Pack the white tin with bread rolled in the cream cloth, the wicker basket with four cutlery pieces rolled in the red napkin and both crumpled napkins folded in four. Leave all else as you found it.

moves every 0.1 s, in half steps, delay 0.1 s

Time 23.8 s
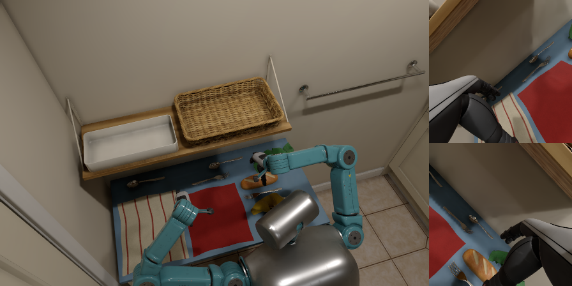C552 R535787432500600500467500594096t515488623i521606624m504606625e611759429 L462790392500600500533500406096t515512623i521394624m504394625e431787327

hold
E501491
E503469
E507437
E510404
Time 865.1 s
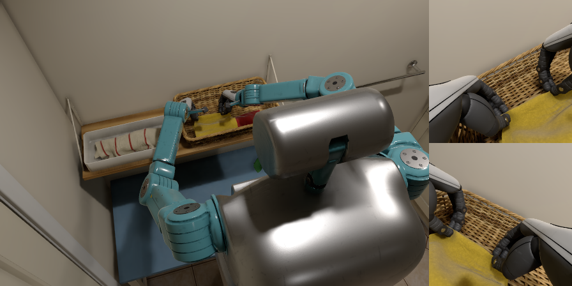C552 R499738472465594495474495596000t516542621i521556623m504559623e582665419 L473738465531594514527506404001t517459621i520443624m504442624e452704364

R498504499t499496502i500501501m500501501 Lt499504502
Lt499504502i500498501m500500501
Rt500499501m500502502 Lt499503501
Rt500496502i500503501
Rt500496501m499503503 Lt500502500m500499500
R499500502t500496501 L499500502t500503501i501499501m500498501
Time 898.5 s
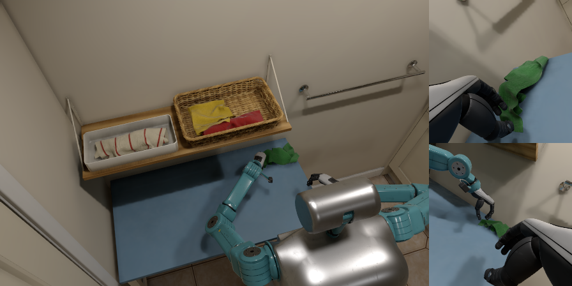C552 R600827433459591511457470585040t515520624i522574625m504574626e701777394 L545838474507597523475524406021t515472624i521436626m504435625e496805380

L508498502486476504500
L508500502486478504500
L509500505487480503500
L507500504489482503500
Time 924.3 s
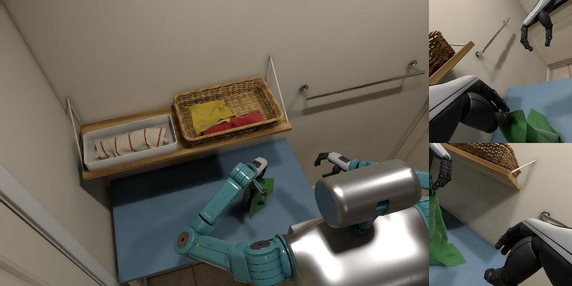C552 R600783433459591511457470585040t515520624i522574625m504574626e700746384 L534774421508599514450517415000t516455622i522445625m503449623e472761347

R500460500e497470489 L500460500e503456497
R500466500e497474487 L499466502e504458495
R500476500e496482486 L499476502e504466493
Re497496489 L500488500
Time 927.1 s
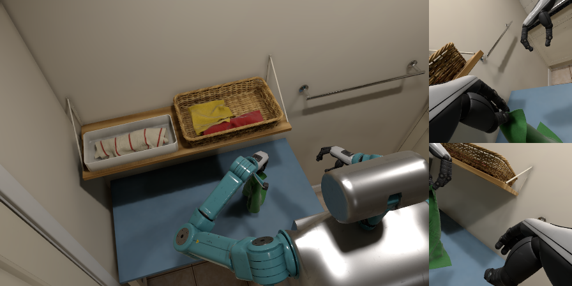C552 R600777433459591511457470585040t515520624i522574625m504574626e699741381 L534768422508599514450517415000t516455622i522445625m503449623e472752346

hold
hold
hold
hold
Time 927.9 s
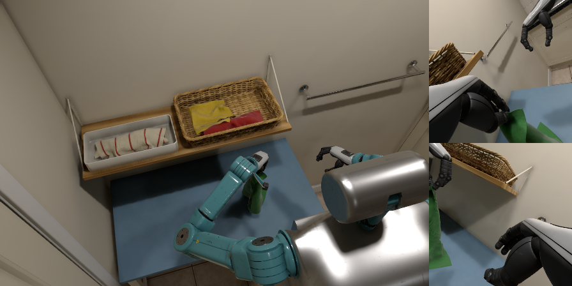C552 R600777433459591511457470585040t515520624i522574625m504574626e699741381 L534768422508599514450517415000t516455622i522445625m503449623e472752346

hold
hold
hold
hold
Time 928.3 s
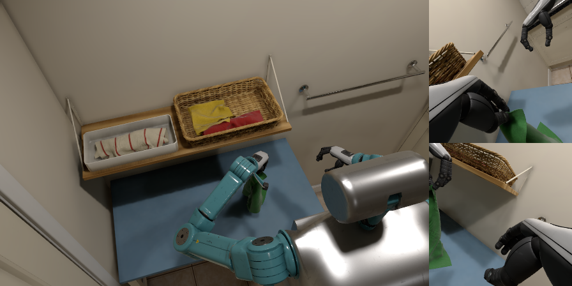C552 R600777433459591511457470585040t515520624i522574625m504574626e699741381 L534768422508599514450517415000t516455622i522445625m503449623e472752346

hold
hold
hold
hold
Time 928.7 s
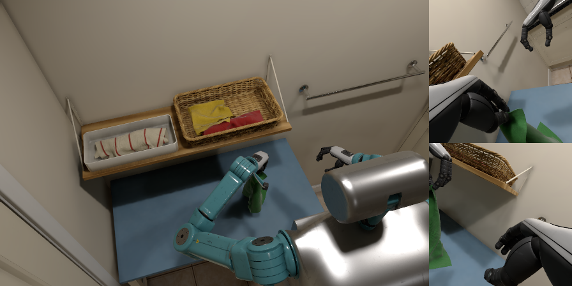C552 R600777433459591511457470585040t515520624i522574625m504574626e699741381 L534768422508599514450517415000t516455622i522445625m503449623e472752346

hold
R498506499496502507500 L500490500500508500500
R497514497490502514500 L501482498500516500500
R495518496487502517500 L501476498498520499500
R493518496487504517500 L501476498498520501500
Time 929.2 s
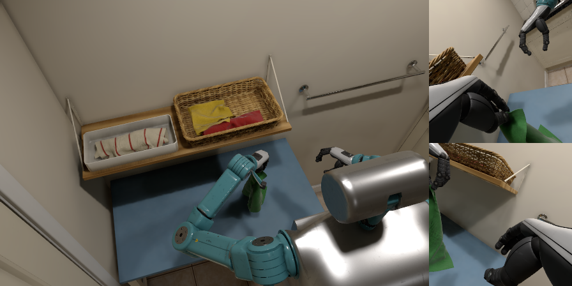C552 R599779432452588507460472587040t515520624i522574625m504574626e699741379 L535765421510599513443516420000t516455622i522445625m503449623e471750347

R493520494486504519500 L501474498499522502500
R491522493486502521500 L501474496500524500500
R491524493485502523500 L501472496498524499500
R490524493485502525500 L501470498498526501500
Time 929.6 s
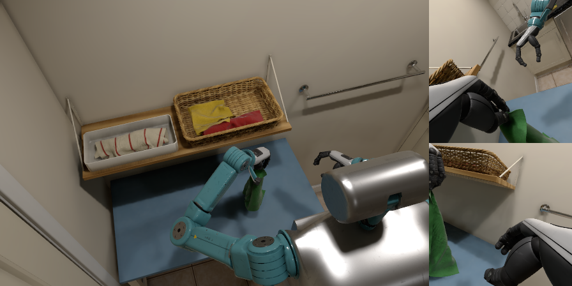C552 R597783430440580499466476591040t515520624i522574625m504574626e699744377 L535759421511599511430515430000t516455622i522445625m503449623e470746350

R490524493484502527500 L502470499499528502500
R488526492484502527500 L503470497499530502500
R484528491484502529500 L502470494498532501500
R484528491483500531500 L501470496499534502500
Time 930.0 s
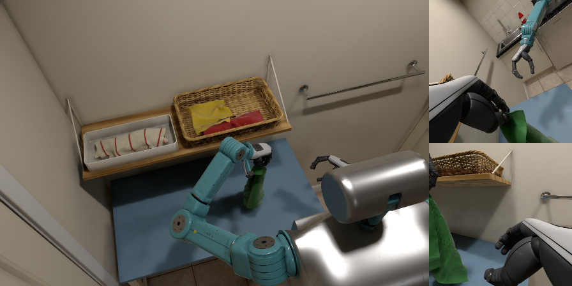C552 R594788429425566492472480594040t515520624i522574625m504574626e698748374 L535753420512599507416514447000t515455622i522445625m503449623e470741355

R482528489483500531500 L501470496499534502500
R482528489483500531500 L501472496499534502500
R480528488485500533500 L502472494499534502500
R480526490485498531500 L502474494499534502500
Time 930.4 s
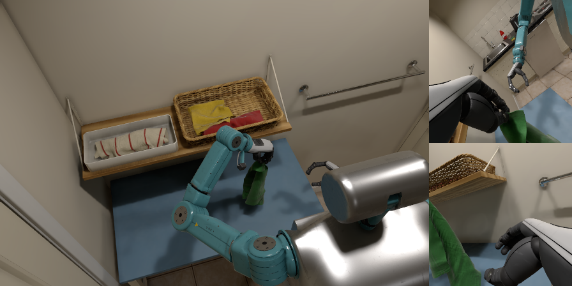C552 R589793426412545485476485596040t515520624i522574625m504574626e694752374 L535747419512599504406513470000t515455622i522446625m503449623e472737361

R478526490485498531500 L501476496498532501500
R480524490488496530500 L499478496498530501500
R478522488490496528500 L499478496499528502500
R480520488491496526500 L499480496501528502500
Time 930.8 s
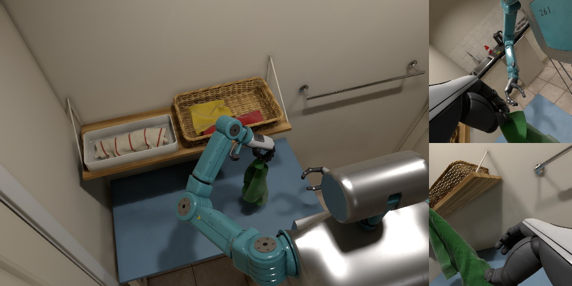C552 R584797424405523479476489596040t515520624i522574625m504574626e689756378 L535742417511599501401511491000t515455622i522446625m503449623e475733366

R480518488491496526500 L501484496499526502500
R480518490491496525500 L501486496499524502500
R479516492492496523500 L501486496499522502500
R482514491492496521500 L499488496499520502500
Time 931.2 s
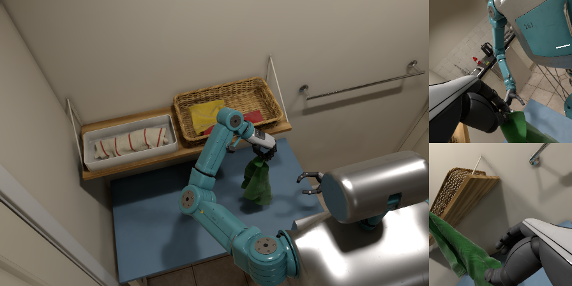C552 R580800421403504475475491596040t515520624i522574625m504574626e681761380 L535739417510600499401510510000t515455622i522446625m503448623e478730370

R482514491493496519500 L499488496499520502500
R483512493495496517500 L499490496501518502500e503480511
R489508495497498512500 L501494498499512502500e500484506
hold
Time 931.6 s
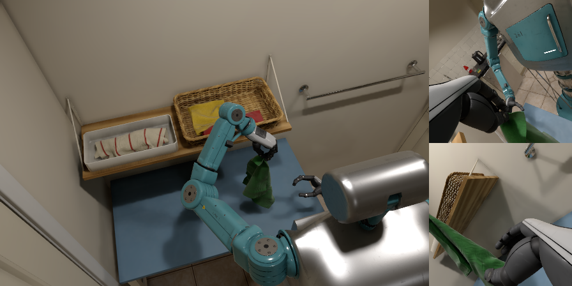C552 R577802420404491473473491596040t515520624i522574625m504574626e674766381 L535737416508600498403509522000t515455622i522446625m503448623e479727373

L500500500500500500500
hold
L500500500
hold
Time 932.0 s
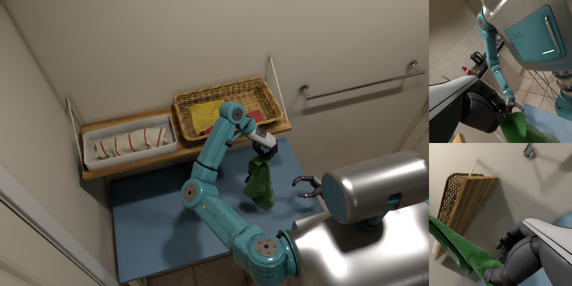C552 R577802420404491473474491596040t515520624i522574625m504574626e674766380 L535737416508600498403509522000t515455622i522446625m503448623e479727373

hold
hold
hold
hold
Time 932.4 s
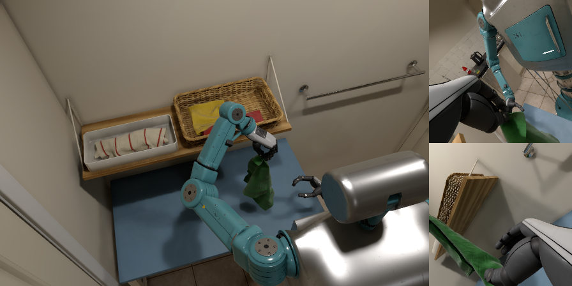C552 R577802420404491473474491596040t515520624i522574625m504574626e674766380 L535737416508600498403509522000t515455622i522446625m503448623e479727373

hold
hold
hold
hold
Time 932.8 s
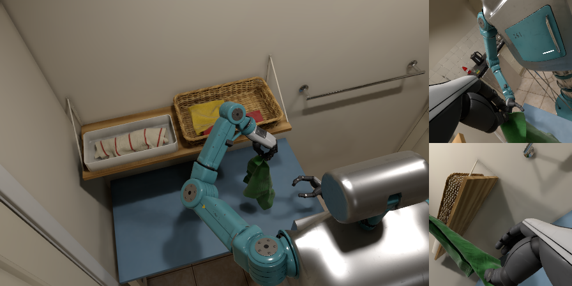C552 R577802420404491473474491596040t515520624i522574625m504574626e674766380 L535737416508600498403509522000t515455622i522446625m503448623e479727373

hold
hold
hold
hold
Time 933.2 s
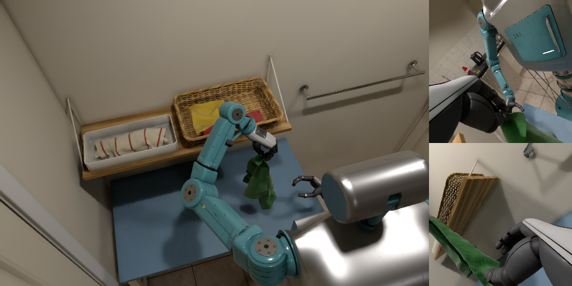C552 R577802420404491473474491596040t515520624i522574625m504574626e674766380 L535737416508600498403509522000t515455622i522446625m503448623e479727373

hold
hold
hold
hold
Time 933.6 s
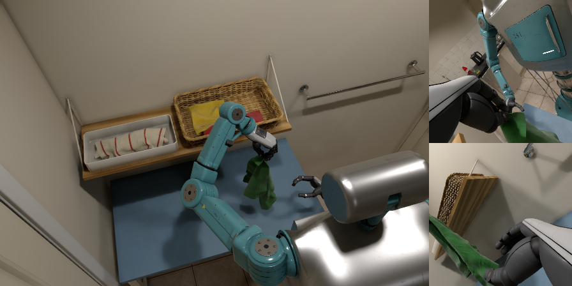C552 R577802420404491473474491596040t515520624i522574625m504574626e674766380 L535737416508600498403509522000t515455622i522446625m503448623e479727373

hold
hold
hold
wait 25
R493498490498506499500t500501500i500499500m500499500
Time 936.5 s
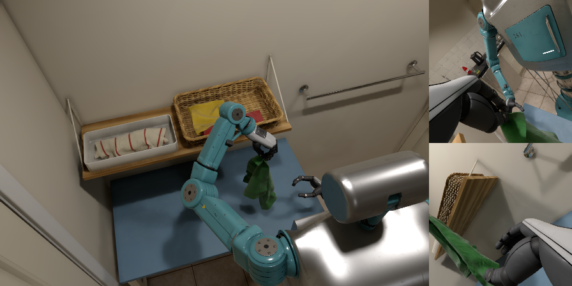C552 R577802420404491473474491596040t515520624i522574625m504574626e674766380 L535737416508600498403509522000t515455622i522446625m503448623e479727373

R483494479496512501500t500502500i500498500m500498500
R478494473495514503500t500504500i499497500
R478494473495514503500t500502500m500498500
R478494475496514501500t500503500i500498500
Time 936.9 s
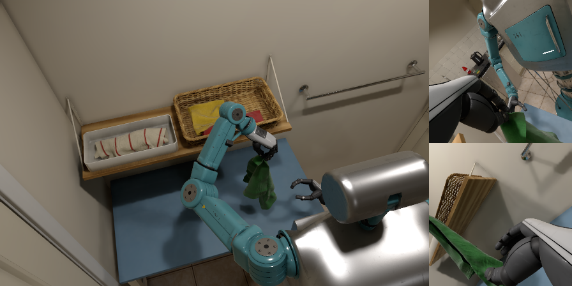C552 R573801415402489482483494598035t516523624i521572625m504572625e674769373 L535737416508600498403509522000t515455622i522446625m503448623e479727373

R476494475496516501500t500507499i500495499m500496499
R474492474495516503500t500501500i500499500m500499500
R474492474495516503500
R475494477495516503500i500501500m501500500
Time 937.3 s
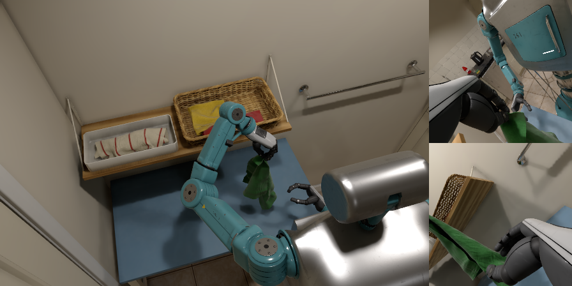C552 R568799410401488494494498600030t516525624i521570625m504570625e672774363 L535737416508600498403509522000t515455622i522446625m503448623e479727373

R473494478495516503500t500499500
R470494481498516501500i500499500m500499500
R467494485499514502500t500501500m500499500
R464494486499514502500t500504500i500499500
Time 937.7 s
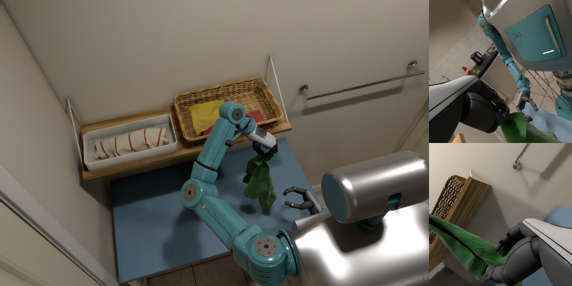C552 R562798407401486505505500600030t515524624i521569625m504570625e665778352 L535737416508600498403509522000t515455622i522446625m503448623e479727373

R464494488499516504500t500501500m500499500
R462496487499516504500
R463496490501516502500i500501500m499500500
R467494493501514502500i500499500m500499500
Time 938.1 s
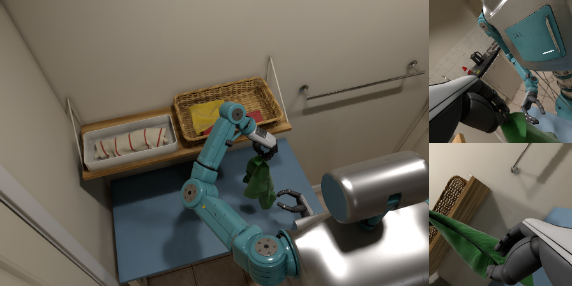C552 R554797405403484516517500599028t515526624i521569625m504569625e654781344 L535737416508600498403509522000t515455622i522446625m503448623e479727373

R472496494499510502500
R482498499i500499500
R488500505500502500500
R493498509
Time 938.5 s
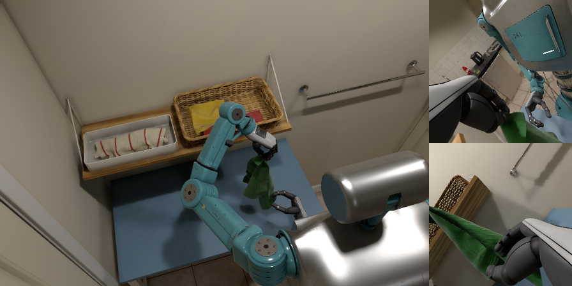C552 R549796405404483521521500598028t515525624i521568625m504568625e648781341 L535737416508600498403509522000t515455622i522446625m503448623e479727373

R493500509
R493500510
R495500511
R495500511
